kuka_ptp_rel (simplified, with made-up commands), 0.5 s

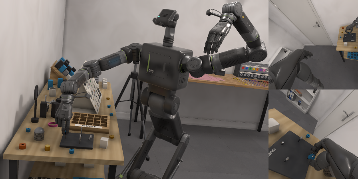R joints 69 19 -74 47 81 -46 -20, 654 -116 54, 0 0 -100, 76 65 0, 13, tips 15 30 124, 24 57 125, 7 59 125, -10 43 55, -22 41 51. L joints 34 120 15 107 122 -90 23, 264 390 551, 0 0 -100, -100 0 0, 96, tips 15 12 123, 21 -106 124, 4 -106 125, -13 -107 122, -28 -104 102. Torso joints 333. Base. Camera 1547 890 690, -79 -55 -27, -60 79 14

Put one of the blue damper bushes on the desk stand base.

R: PTP_REL {A1 -1.80, A2 -1.78, A3 0.81, A4 -3.73, A5 0.60, A6 1.70, A7 -3.22}
R: GRIP(0.5)
